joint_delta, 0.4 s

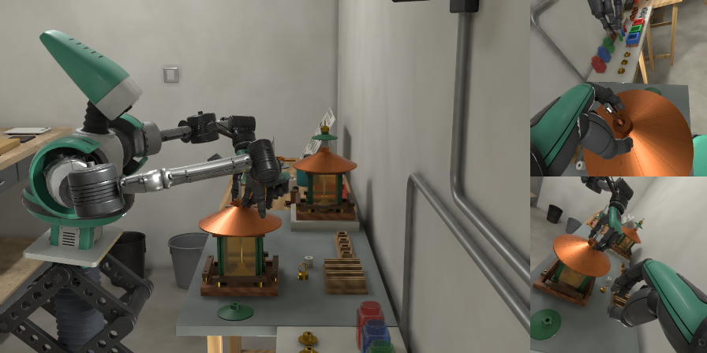R joints 116 66 -99 80 150 -81 -70, 506 -263 284, -2 34 -94, 11 94 33, 19, tips 15 30 125, 23 64 126, 6 64 125, -10 40 66, -21 40 60. L joints 101 44 -81 111 102 -59 18, 434 -14 234, -23 -17 -96, -57 82 -1, 47, tips 14 -15 124, 24 -78 126, 6 -77 125, -10 -41 60, -22 -39 55. Torso joints 226. Base. Camera 573 -1692 700, -4 97 -23, 100 4 -1

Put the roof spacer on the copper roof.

R500500500500500500500501t500500500m500500500r500500500l500500500 L503500505493507493494502t500500500i500499500m500498500r500501505l501500503 B500500500
